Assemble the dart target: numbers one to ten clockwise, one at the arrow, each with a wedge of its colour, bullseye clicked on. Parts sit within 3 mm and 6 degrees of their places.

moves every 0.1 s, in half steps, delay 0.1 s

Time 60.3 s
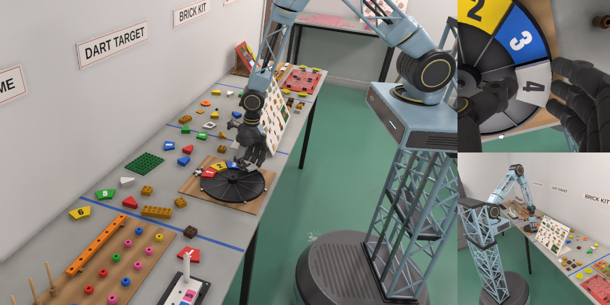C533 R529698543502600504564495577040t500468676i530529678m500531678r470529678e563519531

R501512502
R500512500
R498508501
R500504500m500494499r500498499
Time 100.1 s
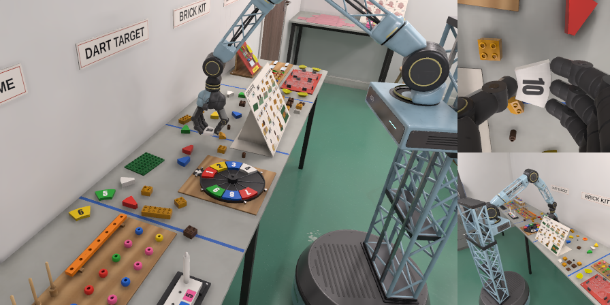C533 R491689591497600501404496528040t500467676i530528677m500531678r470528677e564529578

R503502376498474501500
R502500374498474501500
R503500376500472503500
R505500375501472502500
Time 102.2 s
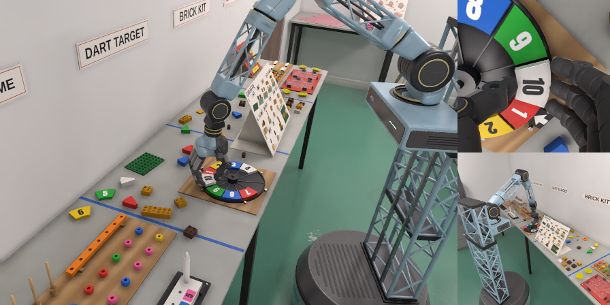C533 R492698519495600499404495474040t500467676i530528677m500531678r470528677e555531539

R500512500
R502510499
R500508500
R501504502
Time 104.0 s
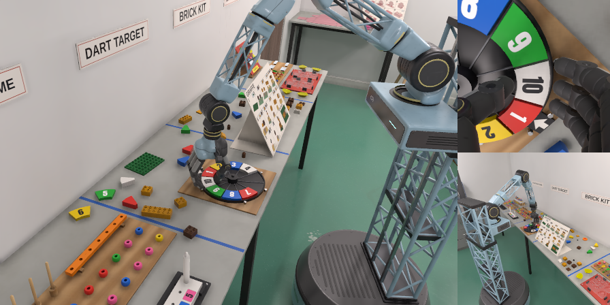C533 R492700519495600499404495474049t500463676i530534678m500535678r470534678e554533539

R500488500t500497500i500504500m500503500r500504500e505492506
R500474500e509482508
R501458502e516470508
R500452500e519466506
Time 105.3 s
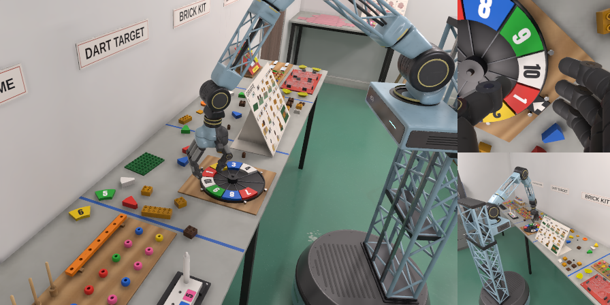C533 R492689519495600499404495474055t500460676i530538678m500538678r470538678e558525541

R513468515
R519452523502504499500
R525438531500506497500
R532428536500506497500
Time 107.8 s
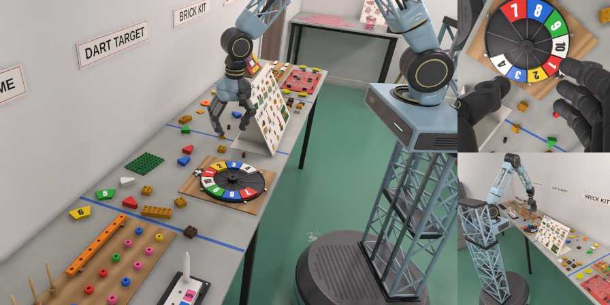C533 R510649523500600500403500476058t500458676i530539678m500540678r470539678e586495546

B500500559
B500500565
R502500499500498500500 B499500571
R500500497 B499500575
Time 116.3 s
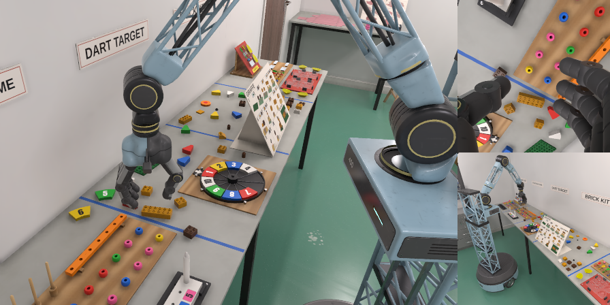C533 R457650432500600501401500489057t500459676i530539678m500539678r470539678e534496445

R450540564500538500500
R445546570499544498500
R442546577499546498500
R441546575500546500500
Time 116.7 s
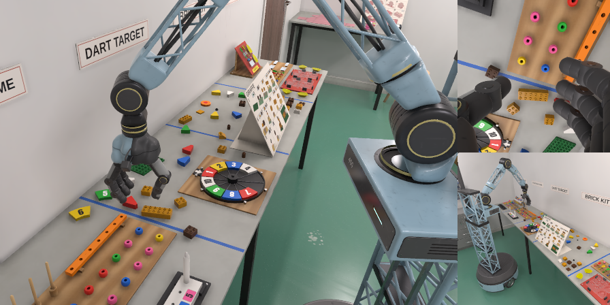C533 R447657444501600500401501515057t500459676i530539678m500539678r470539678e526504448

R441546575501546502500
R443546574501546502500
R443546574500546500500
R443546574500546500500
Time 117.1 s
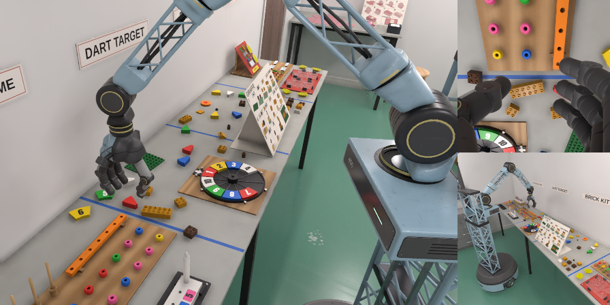C533 R436667459502600499411502546057t500459676i530539678m500539678r470539678e516516453

R441548575500546500500
R443548574500546500500
R443548574500546500500
R443548574501544502500
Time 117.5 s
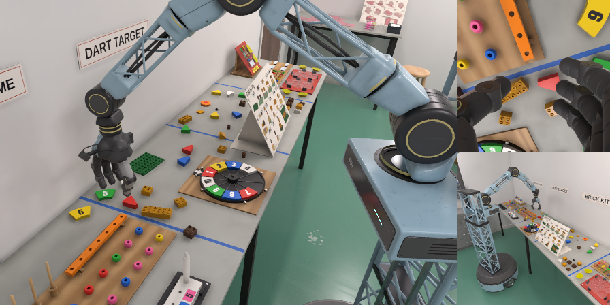C533 R424676475503600498431504572057t500459676i530539678m500539678r470539678e508531458

R445550570501542502500
R448552568501542502500
R457552556501536502500
R468552544501526502500
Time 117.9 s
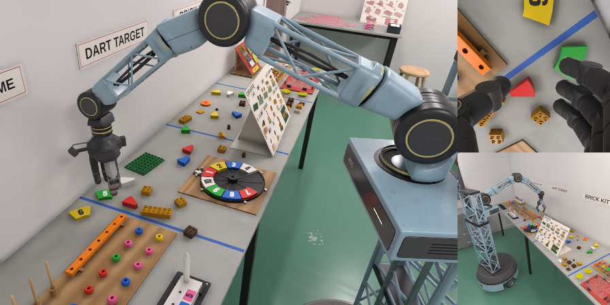C533 R413686489502600497456504590057t500459676i530539678m500539678r470539678e500549462

R482542523500514503500
R494532509
R498516501
hold
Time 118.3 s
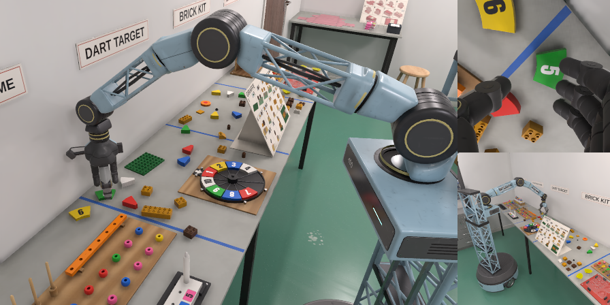C533 R409695495502600496468504595057t500459676i530539678m500539678r470539678e498561465

hold
hold
R502494489
R501494477
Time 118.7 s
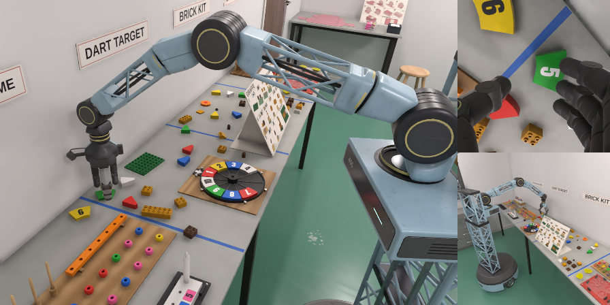C533 R408696495501600497467504594057t500459676i530539678m500539678r470539678e497561465

R498506474e498498491
R497524480e495514496
R498528491e496518501
R501520494
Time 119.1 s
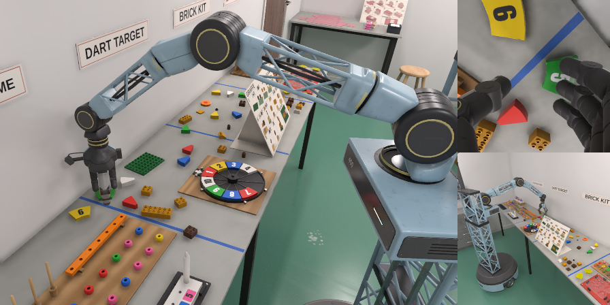C533 R408698491501600497467503594057t500459676i530539678m500539678r470539678e497561463

R502508499
hold
hold
hold
hold
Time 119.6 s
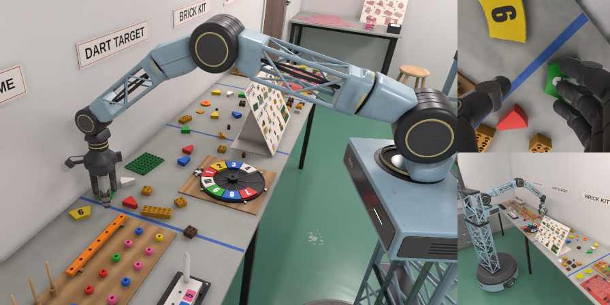C533 R408700490501600497467503594057t500459676i530539678m500539678r470539678e497563464

R500502497
R500506497
hold
R500506500
R502506496
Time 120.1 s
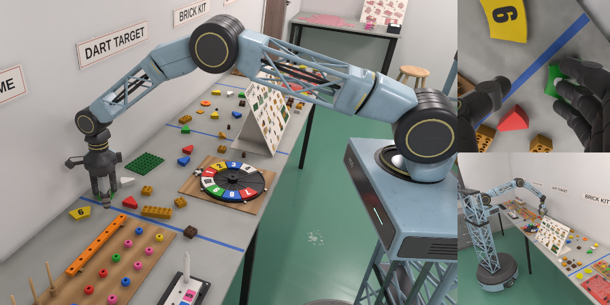C533 R408700490501600497467503594056t500459676i530539678m500539678r470539678e496563463

R506506491m500501500
R511504485499502498500
R515504479
R517504475499500498500
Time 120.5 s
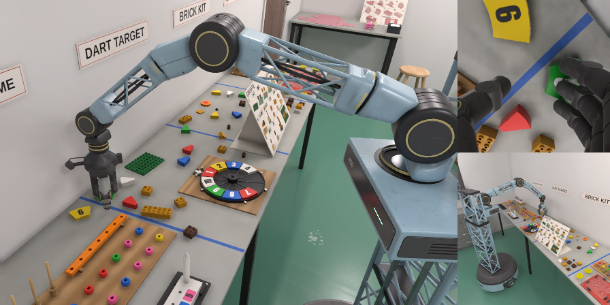C533 R409700489501600497468503595057t500459676i530539678m500539678r470539678e496562462

R518504474
R515504479
R509504486
Ri500499500
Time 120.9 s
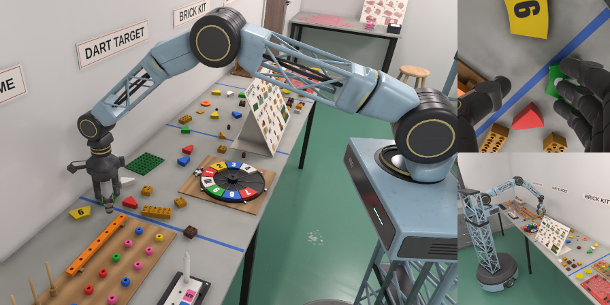C533 R412700484501600497468503595057t500459676i530540678m500539678r470539678e497558460

hold
R502504499
Rr500499500
Rm500499500
R502498499
R502488499
R496478515501502502500
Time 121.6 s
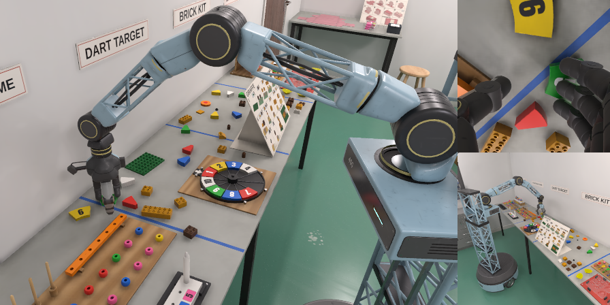C533 R413700483501600497468503595057t500459676i530539678m500539678r470539678e497557460

R487476539504506502500
R483484552506508501500
R486498545506506501500
R490504527504504502500
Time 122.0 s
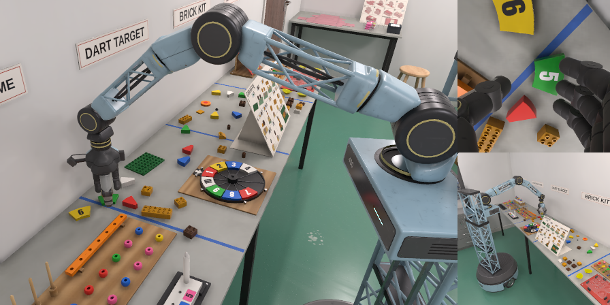C533 R411696490500600499471501596056t500459676i530539678m500539678r470539678e497557461

hold
hold
hold
R500508503
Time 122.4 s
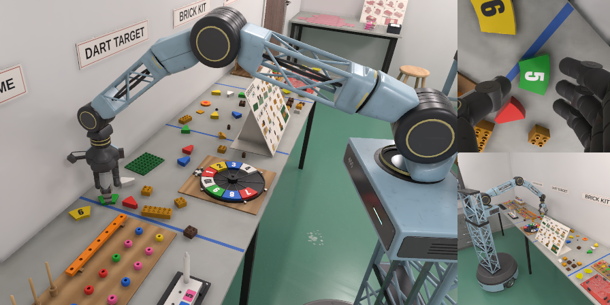C533 R409697493500600501473499596056t500459676i530539678m500539678r470539678e497559462

R498518504
R498530504502500499500
R497532502
R500528500
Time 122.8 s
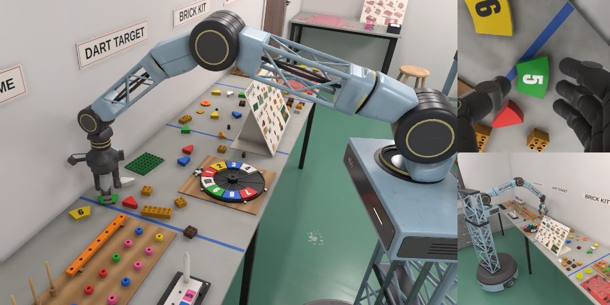C533 R409700494500600501473499596056t500459676i530539678m500539678r470539678e496562462

R500516500
R500506500
Rt500502500i500499500m500498500r500498500
Rt500505500i500495500m500495500r500495500
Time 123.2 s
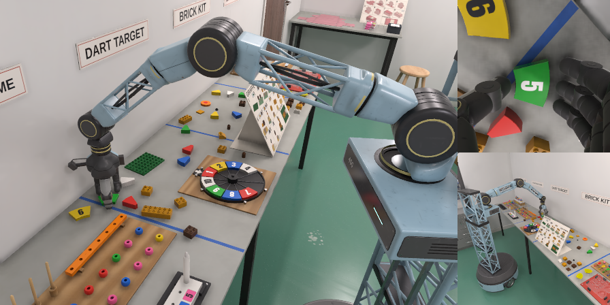C533 R409704494500600501473499596056t500459676i530539678m500539678r470539678e496565462

Rt500509500i500492500m500492500r500492500
Rt500512500i500489500m500490500r500490500
Rt500502500i500499500m500499500r500499500
Rt500505499i500498500m500498500r500498500
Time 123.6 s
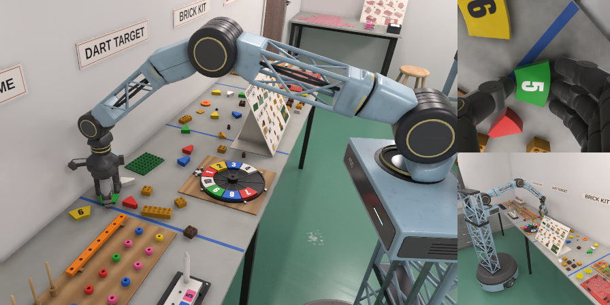C533 R409704494500600501473499596043t500465676i530532678m500531678r470531678e496565462

Rt500505499m500498500r500499500
Ri500498500r500497500
Rm500497499
Rt500505499i500498499m500496499r500498499
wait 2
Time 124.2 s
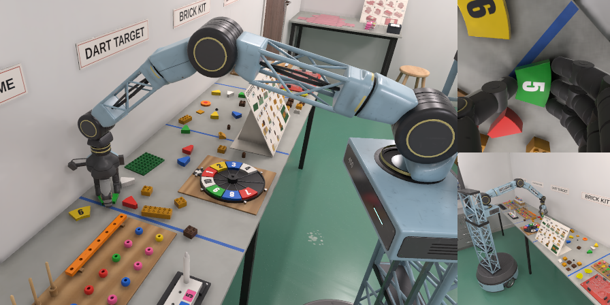C533 R409704494500600501473499596040t500468676i530530678m500531678r470528678e496565462

R501492502
R503478500
R504456502501502502500
R512440503500506500500
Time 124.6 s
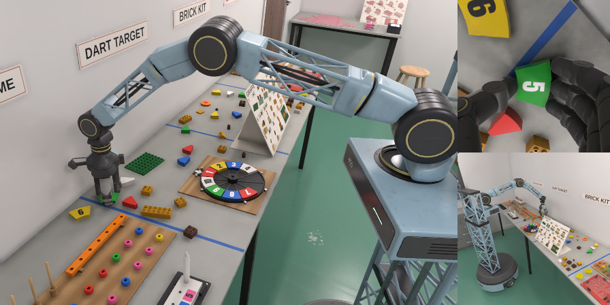C533 R409702494500600501473499596040t500468676i530529677m500531678r470528677e496563462

R543440511500516500500
R575450522500526500500
R601466530502534499500
R612478532502540499500
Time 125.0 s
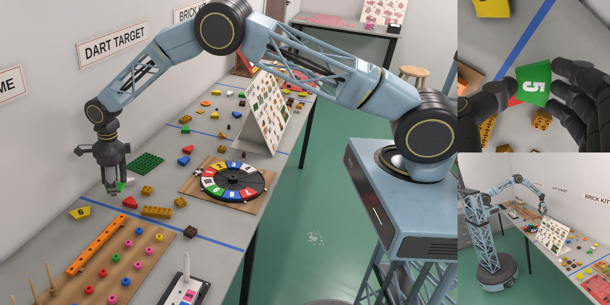C533 R417691496499600502483498598040t500468676i530529677m500531678r470528677e500549461

R619492534500542497500
R623496536500544497500
R623498539502544499500
R622500535502544499500
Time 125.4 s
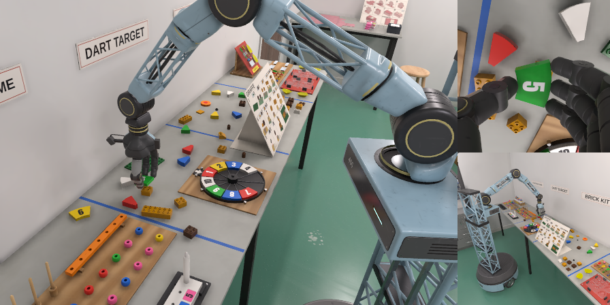C533 R441688503500600502512498599040t500468676i530529677m500531678r470528677e508534462

R622500535500544497500
R623500536500544497500e535460524
R622498537500542497500
R623500536500542497500
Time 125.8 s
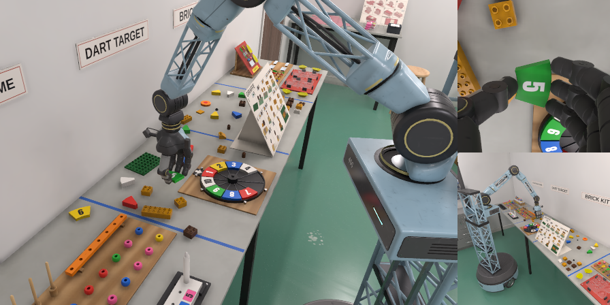C533 R465688510501600503542497591040t500468676i530529677m500531678r470528677e515524465

R622500535500544497500
R622500535502544499500
R622498537502544499500
R623498536500544497500
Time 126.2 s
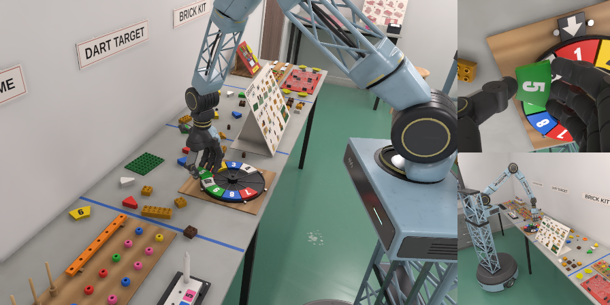C533 R490688517502600503567496574040t500468676i530529677m500531678r470528677e522517471

R620500536500544497500
R620502536500542497500
R622502537500542497500
R618506535500542497500
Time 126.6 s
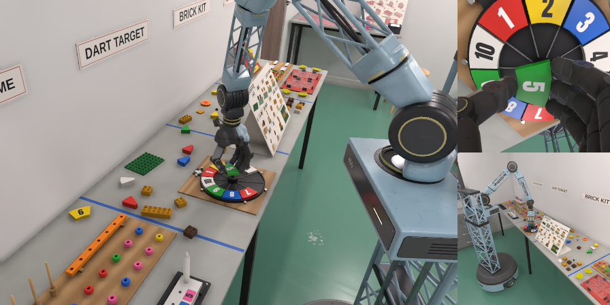C533 R515689524504600503586495550040t500468676i530529677m500531678r470528677e530513480

R601516530499536498500
R578526522499528498500
R547528513499516498500
R516522505
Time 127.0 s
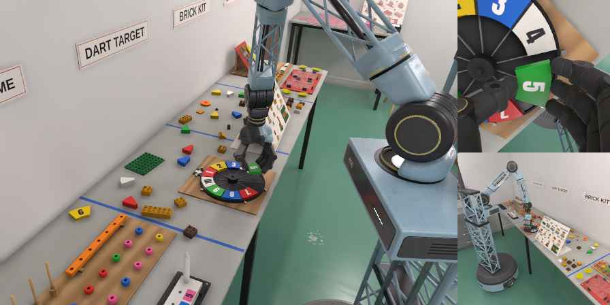C533 R536691530505600501596495526040t500468676i530529677m500531678r470528677e539513491

R500512500
hold
hold
hold
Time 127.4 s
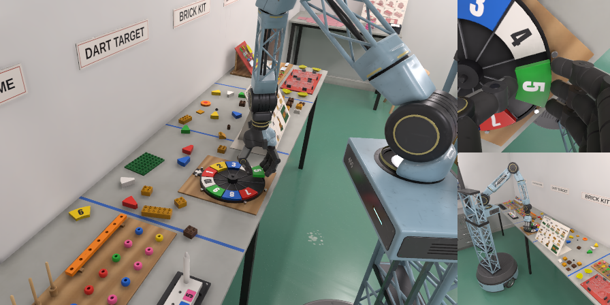C533 R538695531505600501597495524040t500468676i530529677m500531678r470528677e539516494

R498500501503498500500
R498504504504496502500
R498508504
R502512503501498502500
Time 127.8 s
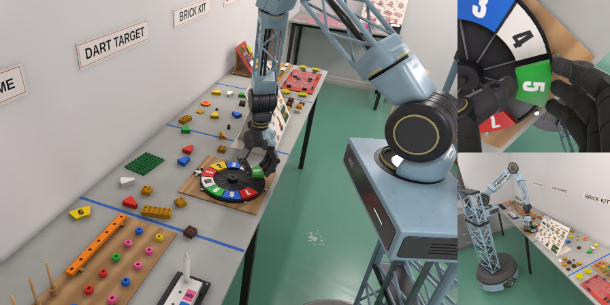C533 R538695531505600503597495526040t500468676i530529677m500531678r470528677e539516495

R501512502
R500512500
R499510498
R500512500
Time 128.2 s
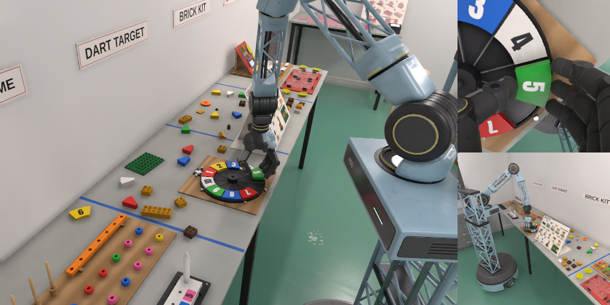C533 R538698532504600503596495526040t500468676i530529677m500531678r470528677e540517497

R500512500
R500510500
R500508500
hold
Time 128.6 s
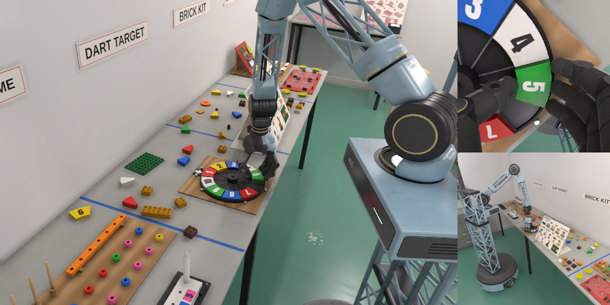C533 R538700532504600503596495526040t500468676i530529677m500531678r470528677e539519499

R500502500
hold
Rm500495499r500499500
hold
Rt500502499m500497499
Rt500501500m500499500r500499500
Rt500499500i500501500m500501500r500501500
hold
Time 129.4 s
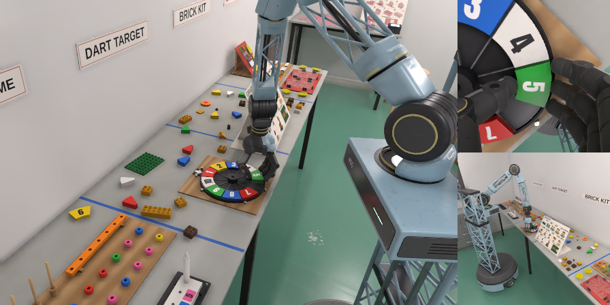C533 R538700532504600503596495526041t500468676i530529677m500531678r470528677e539520499

Rt500499500i500502500m500501500r500502500
Rt500498500i500502500m500501500r500502500
Rt500496500i500504500m500504500r500504500
Rm500503500
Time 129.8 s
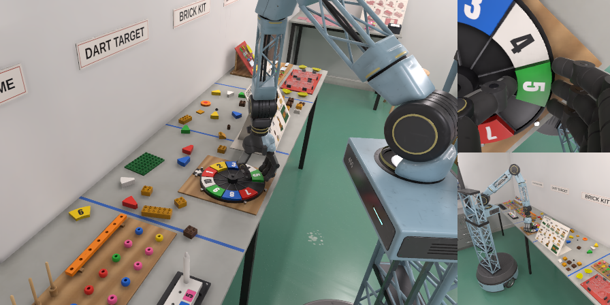C533 R538700532504600503596495526043t500466676i530530677m500533678r470530678e539520499

Ri500503500m500502500r500504500
Ri500502501
R500496500t500497500i500503501m500501500r500504500
R500486500t500496500i500505501m500503500r500505500
R496470498500498500500t500496500i500504500
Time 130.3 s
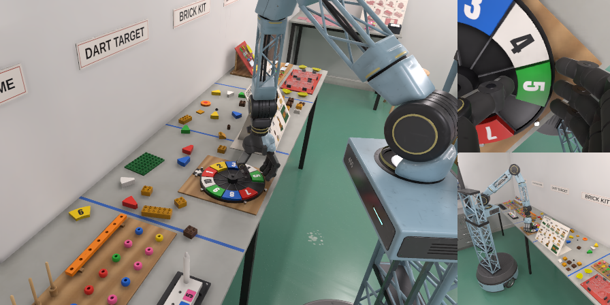C533 R538700532504600503596495526050t500463676i530535678m500536678r470535678e539520499

R486456491500494500500
R464452482500488500500
R432460468498478501500m500501500e477474438
R406474457497468500500e466486436
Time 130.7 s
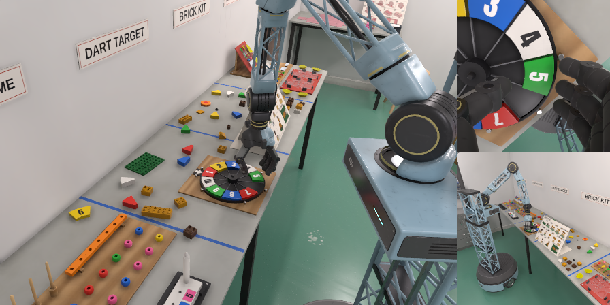C533 R535693530504600503595496530056t500459676i530539678m500538678r470539678e539514492

R392486450497462500500
R387494447498462501500
R385498445498460501500
R388500446498460501500
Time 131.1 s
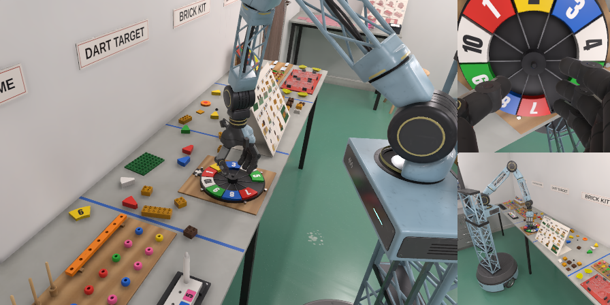C533 R514689521503600502585496552056t500459676i530539678m500539678r470539678e531513479

R387500447497460502500
R387500447497462502500
R387500447497462502500
R385502445498462501500
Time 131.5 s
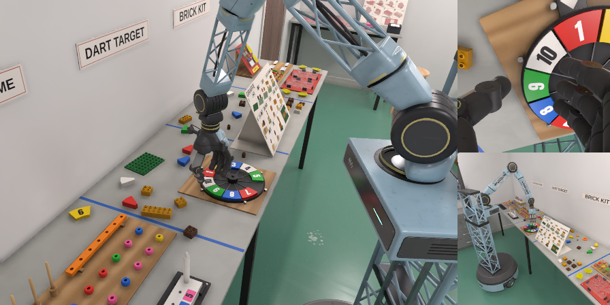C533 R491689510502600501568498574056t500459676i530539678m500539678r470539678e522516469

R385500445498460501500
R387500447497460500500
R387500447496460501500
R385500448497462502500e470536482
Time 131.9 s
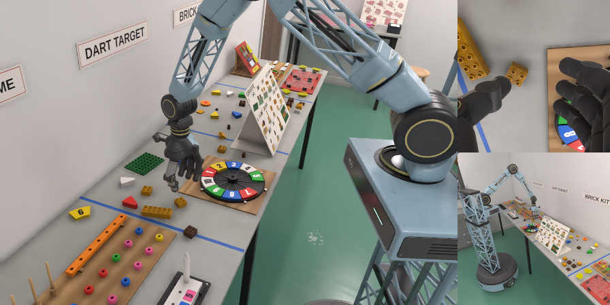C533 R468689499502600500544499590056t500459676i530539678m500539678r470539678e514522460

R385500448497462502500e470538482
R385500445498462501500e467544479
R385500445498460501500
R387500447497460500500
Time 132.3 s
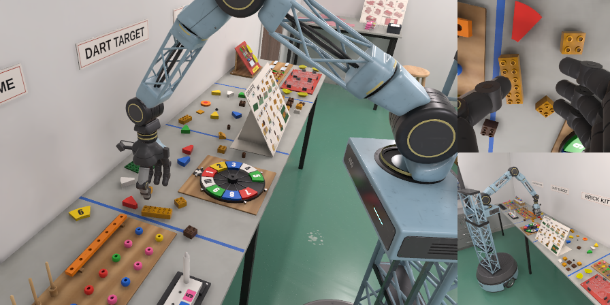C533 R444689488502600499519501598056t500459676i530539678m500539678r470539678e508530456

R385500448497462500500
R385504448497462500500
R387506447498462501500
R395510451498464501500
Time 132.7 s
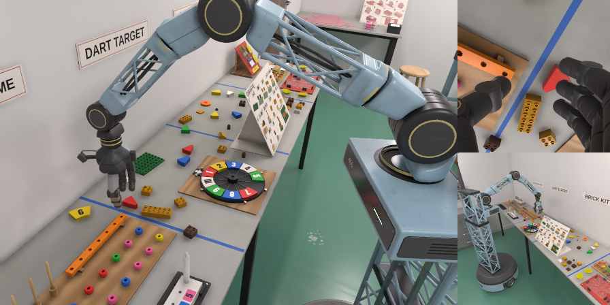C533 R421689478504600498491502600056t500459676i530539678m500539678r470539678e500543452

R409520457498470501500
R433528470498478501500
R465532483498488501500
R489524495
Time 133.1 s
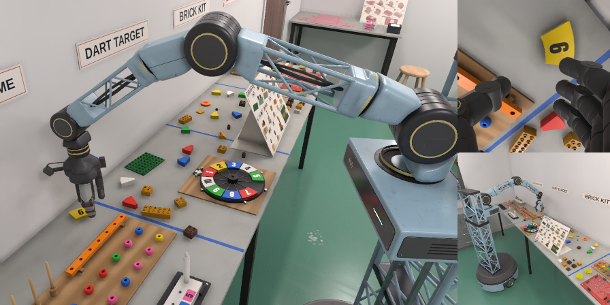C533 R402693469506600498470504595056t500459676i530539678m500539678r470539678e494561449

R501514502
hold
hold
hold
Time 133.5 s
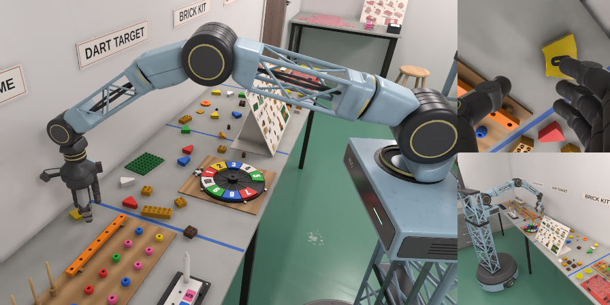C533 R401696468505600498468504595056t500459676i530539678m500539678r470539678e493565449

R506496498
R509496496
R508506494501500502500
R503522498
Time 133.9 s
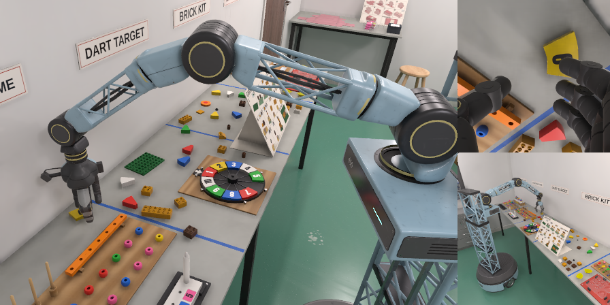C533 R402695468505600498468504595056t500459676i530539678m500539678r470539678e493563449

R500526500
R501518502
R500506500
hold
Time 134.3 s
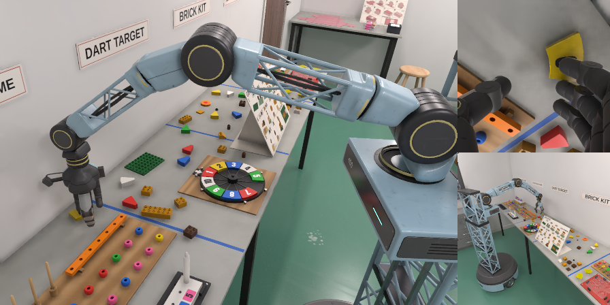C533 R402699468504600498468503595056t500459676i530539678m500539678r470539678e493565448

hold
hold
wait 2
R501504502497498500500
R501506502
